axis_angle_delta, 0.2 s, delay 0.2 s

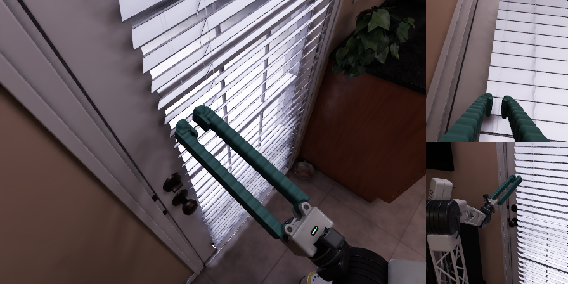R 454 632 1260, 66 67 34, 71 -70 0, 21. Camera 137 563 1630, 59 7 -80, -2 -99 -10

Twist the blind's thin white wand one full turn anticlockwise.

position: -0.1 0.1 -0.1; rotation: -0.02 0.01 -1.00 8.3
